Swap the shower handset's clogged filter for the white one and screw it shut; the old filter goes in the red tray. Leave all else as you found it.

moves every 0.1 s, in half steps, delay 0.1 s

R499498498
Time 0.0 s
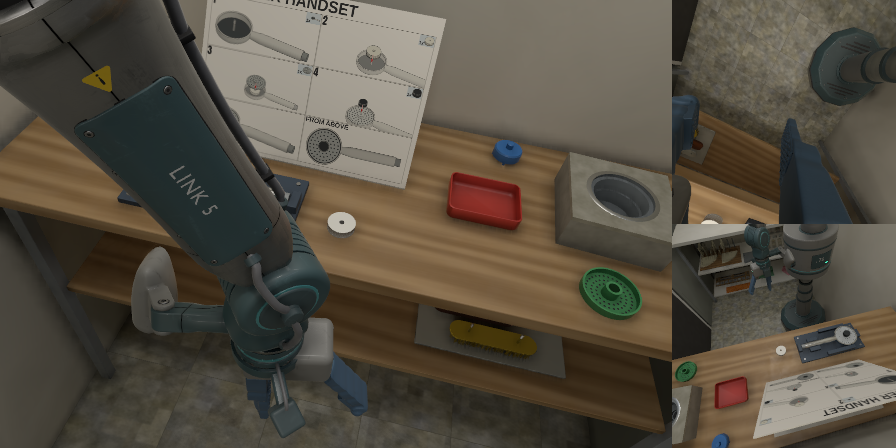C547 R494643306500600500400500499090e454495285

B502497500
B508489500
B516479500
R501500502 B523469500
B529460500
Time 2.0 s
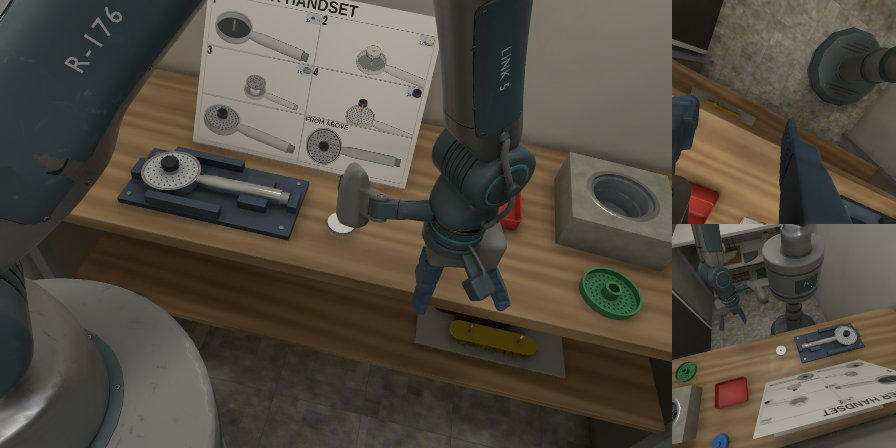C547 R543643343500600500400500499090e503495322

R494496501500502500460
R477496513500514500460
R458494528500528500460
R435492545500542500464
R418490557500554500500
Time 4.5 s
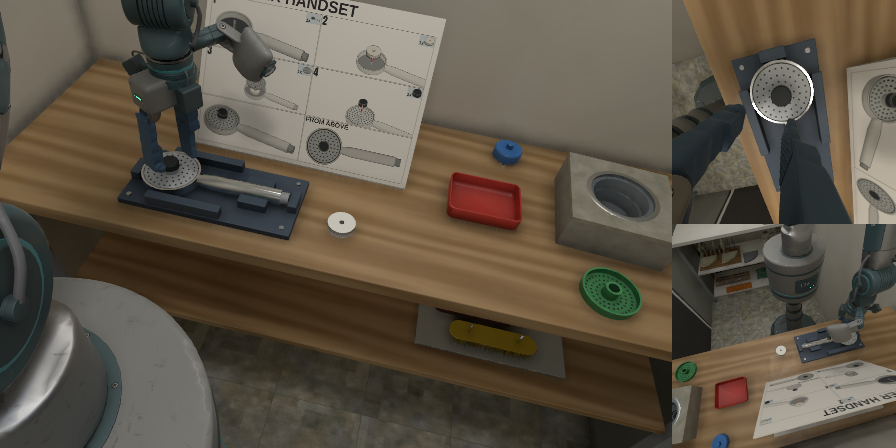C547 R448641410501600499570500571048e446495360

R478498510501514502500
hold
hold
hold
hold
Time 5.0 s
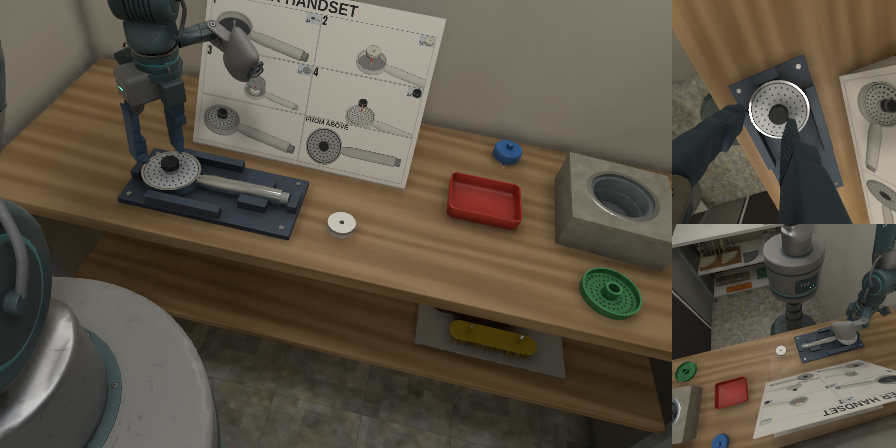C547 R444641413500600500576500564048e443496361

hold
R501496497
hold
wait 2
R503518505500502500500
R505538515
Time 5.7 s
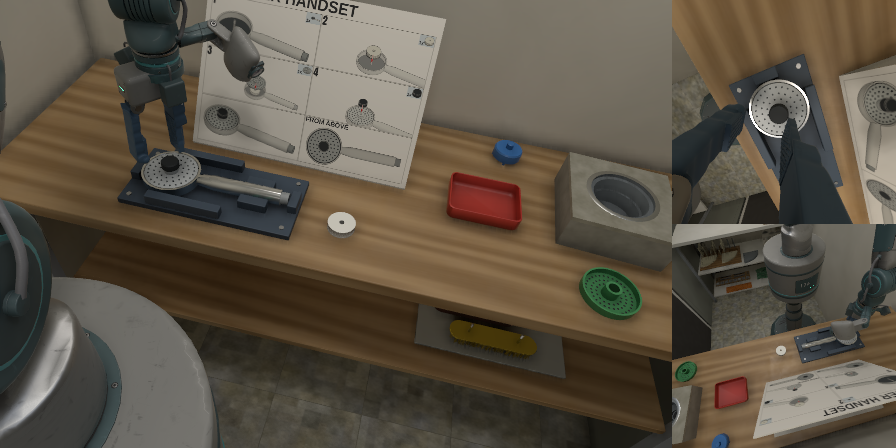C547 R444641413500600500576500565048e443496361

R504544514
R501536506502500499489
R496524495
R491514491
hold
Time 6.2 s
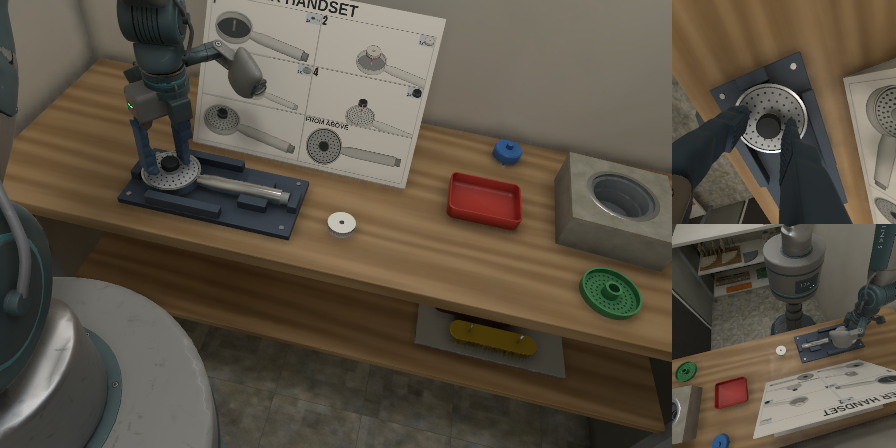C547 R445650415500600500577500564037e443503368

hold
hold
R501498497500500500481
hold
R499498498
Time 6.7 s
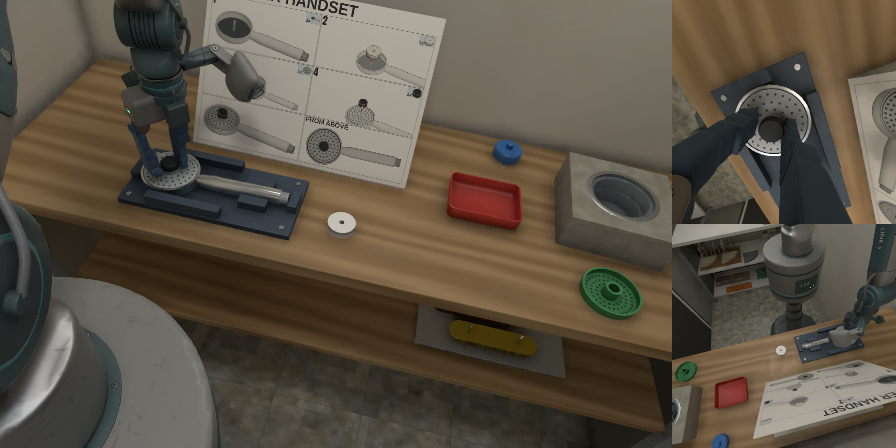C547 R444651414500600500577500564029e443504368

hold
hold
hold
R498498501499474503500
R495498503499442503500
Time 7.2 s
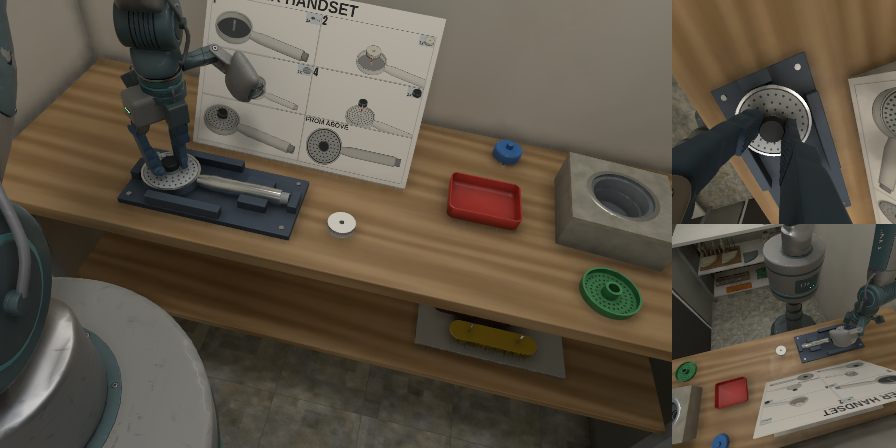C547 R444651414501600500576500565028e442504368

R491498504500412500500
R488498503502392499500
R486498502501382502500
R487498500499380503500
R487498495501380502500
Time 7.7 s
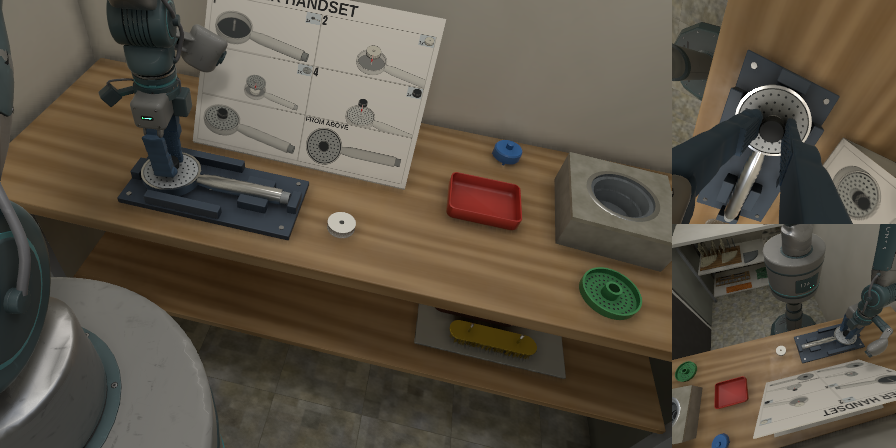C547 R441651416501600500494500600028e441504368

R488498492501382502500
R489498490500382500500
R490498487498380501500
R493498485498380501500
R497498484498382501500
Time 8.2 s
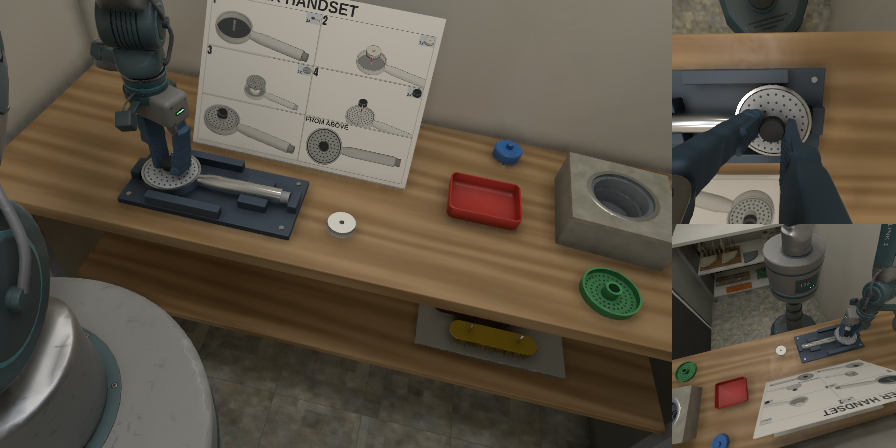C547 R438651414500600501408500539028e439503368

R501498484498382501500
R503498483497380499500
R506498484499380498500
R509496485499380498500
R512498488499380498500
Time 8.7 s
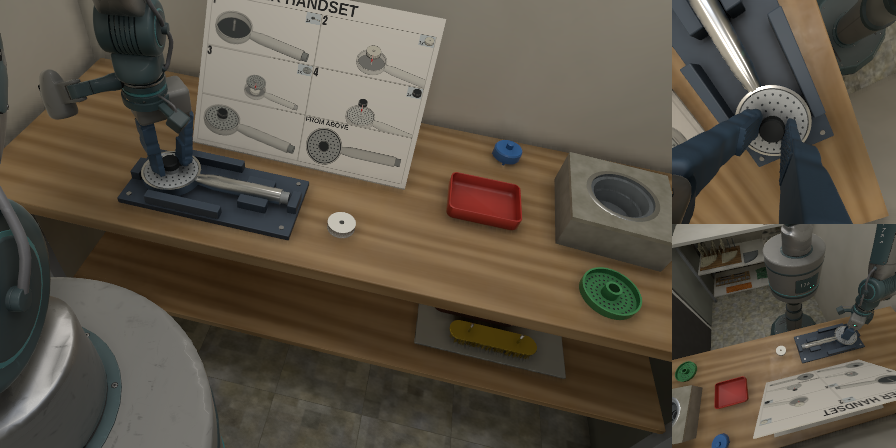C547 R438651410499600501424500435028e439502366

R514498492499380498500
R514498496499382498500
R514498498500382500500
R514496502500380500500
R513496505500384500500
